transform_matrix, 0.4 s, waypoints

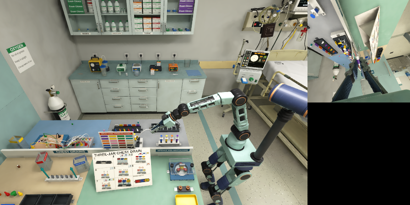R 711 20 1228, 72 -1 -69, 1 100 -1, 9. Base. Camera 724 806 2056, -2 -81 -59, -100 2 0
matrix: -0.692 0.006 0.722 0.711 -0.005 1.000 -0.014 0.020 -0.722 -0.013 -0.692 1.228; gripper: 0.009
base: 0.000 0.000 0.000

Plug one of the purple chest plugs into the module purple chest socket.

matrix: -0.351 0.006 0.936 0.725 -0.002 1.000 -0.007 0.021 -0.936 -0.005 -0.351 1.392; gripper: 0.000
